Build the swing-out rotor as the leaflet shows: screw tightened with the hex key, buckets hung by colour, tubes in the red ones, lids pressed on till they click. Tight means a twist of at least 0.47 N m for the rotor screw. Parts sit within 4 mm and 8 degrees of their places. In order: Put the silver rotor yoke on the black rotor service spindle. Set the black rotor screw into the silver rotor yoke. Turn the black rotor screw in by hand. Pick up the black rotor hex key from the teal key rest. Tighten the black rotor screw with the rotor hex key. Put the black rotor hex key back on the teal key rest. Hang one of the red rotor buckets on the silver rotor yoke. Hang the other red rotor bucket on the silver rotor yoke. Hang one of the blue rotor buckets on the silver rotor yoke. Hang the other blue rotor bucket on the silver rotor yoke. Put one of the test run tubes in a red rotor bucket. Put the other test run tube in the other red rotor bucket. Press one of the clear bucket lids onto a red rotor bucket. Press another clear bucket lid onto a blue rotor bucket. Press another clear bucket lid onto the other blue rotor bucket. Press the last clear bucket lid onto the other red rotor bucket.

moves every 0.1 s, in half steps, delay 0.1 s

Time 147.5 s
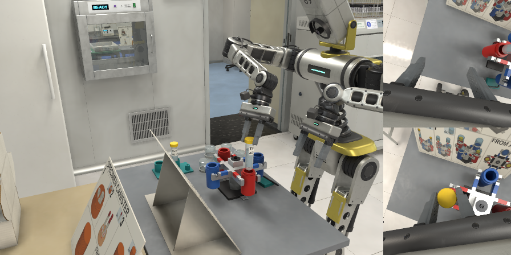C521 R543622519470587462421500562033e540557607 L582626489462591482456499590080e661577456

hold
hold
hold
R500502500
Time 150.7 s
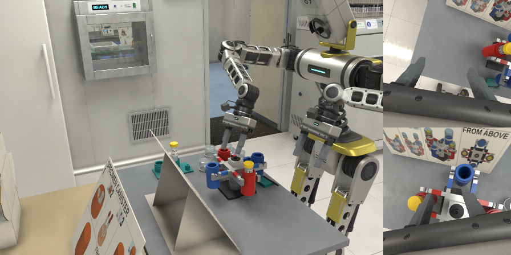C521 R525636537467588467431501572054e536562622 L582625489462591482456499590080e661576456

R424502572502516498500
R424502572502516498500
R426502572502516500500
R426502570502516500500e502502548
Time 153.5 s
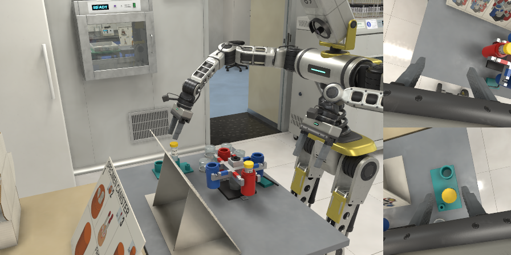C521 R474643588461591485463500593054e537569651 L582626489462591482456499590080e661576456

hold
R500506500
R500516500
R500530502498500500500
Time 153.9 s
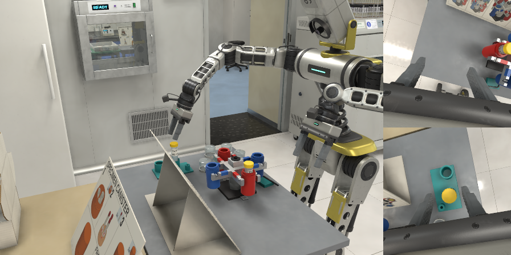C521 R474644588461591485463500593054e536570650 L582626489462591482456499590080e661576456

R500540502
R500538500
R500534500
R500524500
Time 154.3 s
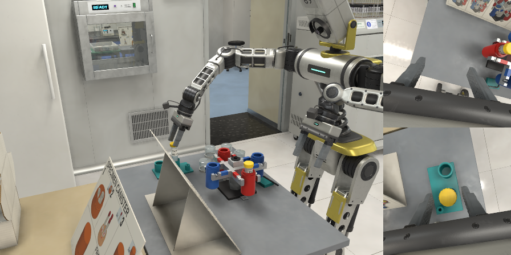C521 R474652588461591484463501593054e536574649 L582626489462591482456499590080e661576456

R500514500
hold
hold
R500500500500500500460
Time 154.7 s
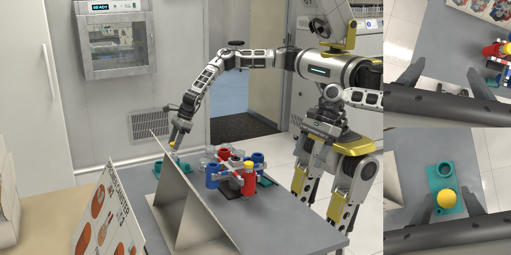C521 R474654588461591484463501593054e536575649 L582626489462591482456499590080e661576456

R500500500500500500460
R500500500500500500460
R500500500500500500490
R500500500500500500490
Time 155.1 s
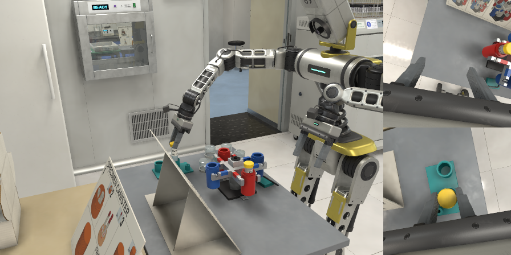C521 R474654588461591484463500593033e536575649 L582626489462591482456499590080e661576456

R500500500500500500490
hold
hold
hold
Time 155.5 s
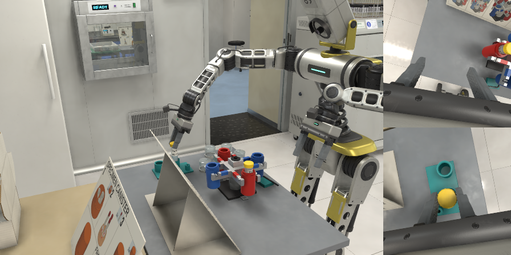C521 R474654588461591484463500593033e536575649 L582626489462591482456499590080e661576456

hold
hold
hold
hold
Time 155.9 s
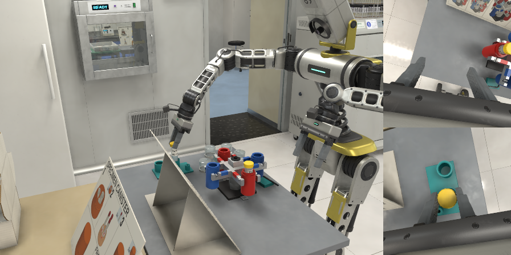C521 R474654588461591484463500593033e536575649 L582626489462591482456499590080e661576456

hold
R500492500
R500482500
R500468500500498500500
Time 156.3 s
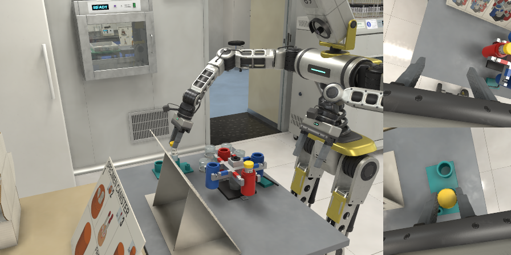C521 R474652588461591484463500593033e536574649 L582626489462591482456499590080e661576456

R502454498500496500500
R508444496500494500500
R516444493500494500500e505466512
R535450484500492500500
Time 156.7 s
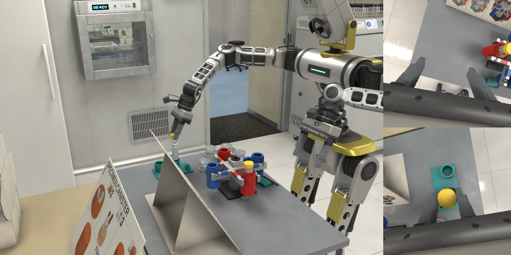C521 R476641587461590482459501591033e537568652 L582626489462591482456499590080e661577456

R553456475500490500500
R570460467500490500500
R580464462500490500500
R586468460500490498500
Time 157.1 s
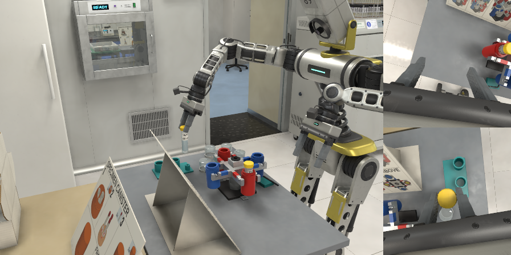C521 R490632580462590479452500588033e539562655 L582626489462591482456499590080e661577456

R586468460500490498500
R584468462500490500500
R584468462500490500500e503470484
R584470460500490498500
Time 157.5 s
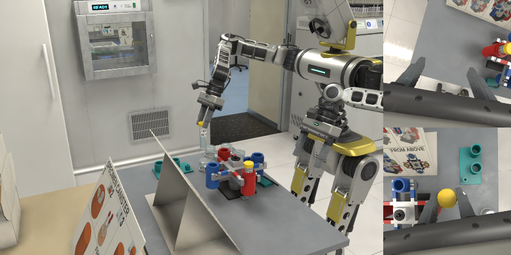C521 R509625571464590476446500584033e539557653 L582626489462591482456500590080e661577456

R580474464502490498500
R563482471500492500500
R547492478500494500500
R527502485
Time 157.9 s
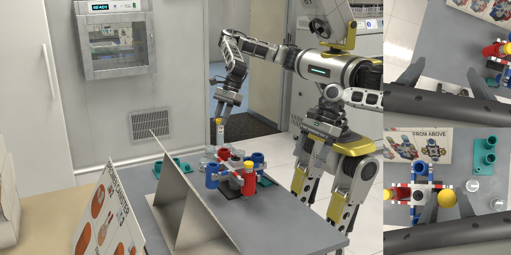C521 R524621565466591475441500581033e539553648 L582625489462591482456500590080e661577456

R512506493500498500500
hold
hold
hold
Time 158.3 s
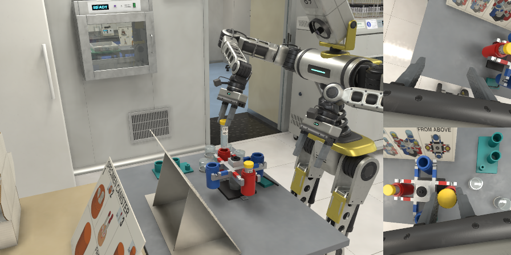C521 R525622564466591475440500580033e539553647 L582625489462591482456499590080e661577456

hold
hold
R498502500
hold
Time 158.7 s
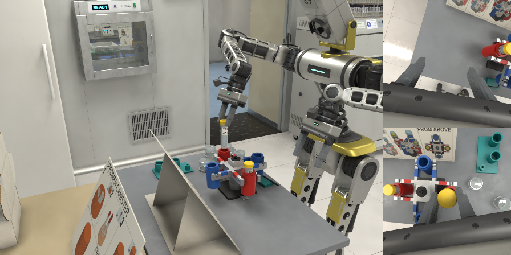C521 R525622564466591475440500580033e539553647 L582626489462591482456499590080e661577456

hold
hold
hold
hold
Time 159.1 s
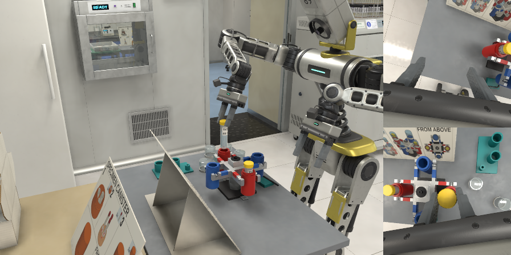C521 R525622564466591475440500580033e539554647 L582626489462591482456499590080e661577456

hold
hold
hold
hold
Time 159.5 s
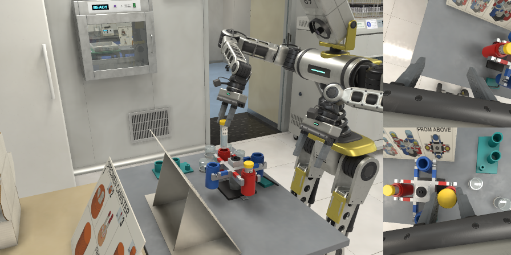C521 R525622564466591475440500580033e539554647 L582626489462591482456499590080e661577456

hold
hold
hold
hold
